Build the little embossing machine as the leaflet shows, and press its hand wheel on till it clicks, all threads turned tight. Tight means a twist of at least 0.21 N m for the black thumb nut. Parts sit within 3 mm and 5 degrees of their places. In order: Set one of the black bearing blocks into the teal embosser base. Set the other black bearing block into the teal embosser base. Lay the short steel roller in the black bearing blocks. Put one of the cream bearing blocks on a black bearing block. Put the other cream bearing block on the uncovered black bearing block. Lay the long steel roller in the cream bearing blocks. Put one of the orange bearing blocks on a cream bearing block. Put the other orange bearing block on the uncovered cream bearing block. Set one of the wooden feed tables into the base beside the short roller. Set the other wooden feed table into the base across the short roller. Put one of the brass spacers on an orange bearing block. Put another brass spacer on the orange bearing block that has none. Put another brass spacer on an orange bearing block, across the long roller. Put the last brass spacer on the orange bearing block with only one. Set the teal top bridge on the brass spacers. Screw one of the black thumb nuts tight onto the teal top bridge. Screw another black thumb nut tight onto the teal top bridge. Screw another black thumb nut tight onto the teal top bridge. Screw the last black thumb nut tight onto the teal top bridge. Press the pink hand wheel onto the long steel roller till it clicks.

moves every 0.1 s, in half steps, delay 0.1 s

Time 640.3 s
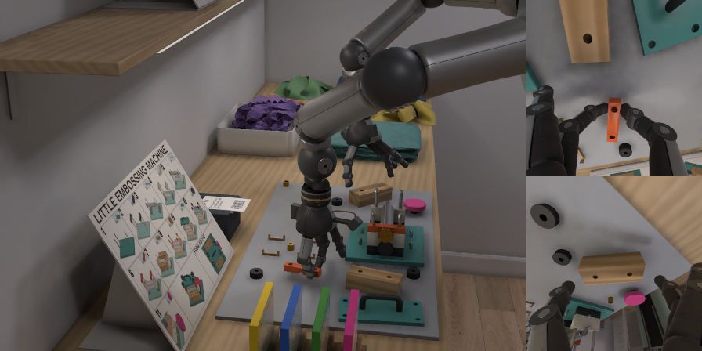C521 R570678704517594470587500549118t500431645i523602629m500567647r477603629e613563748 L525682591500600500450500414012t500516644i523411640m500486645r477410639e551571534

L540416540498490500500
L551428558498488500500i500503502r500503502
L560446570500486500500i500504502r500504502e486478546
L567464577500486500500e484470563
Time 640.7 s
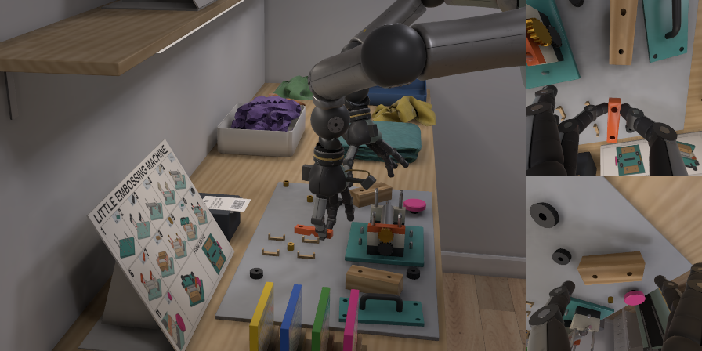C521 R570678704517594470587500549118t500431645i523602629m500567647r477603629e613563748 L533664599499600500457500410012t500516644i523414642m500486645r477412640e550563536

L572476578500486500500i500502501e483478576
L572488578500486498500i500502501r500503501e487482583
Re495500497 L572492580501486498500i500502501r500504502e492482588
L572496580502488500500e496494587
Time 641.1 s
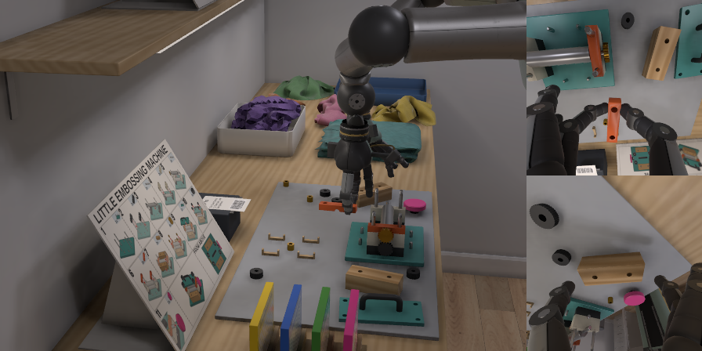C521 R570678704517594470587500549118t500431645i523602629m500567647r477603629e613563748 L547659616500600500467499406012t500516644i523417643m500486645r477416643e547558551

L572500578502488500500r500504502
Re493502497 L572498578502486500500e507502591
L568500572500484500500e512490594
L560498564e513494581
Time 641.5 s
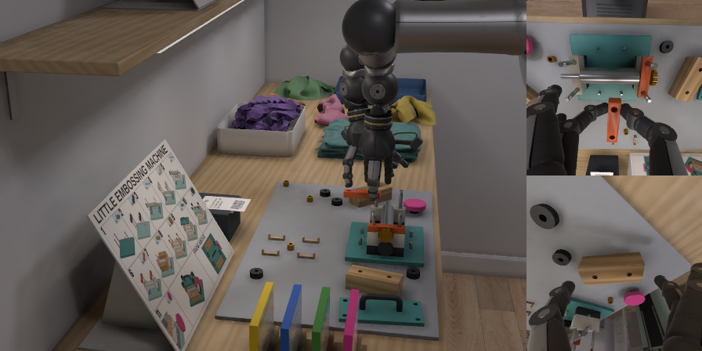C521 R570678704517594470587500549118t500431645i523602629m500567647r477603629e613563748 L562659634500600500476500403012t500516644i523419644m500486645r477421645e547557571

L549498550e515502562
L535498537502500500500
L523498521
L513498511
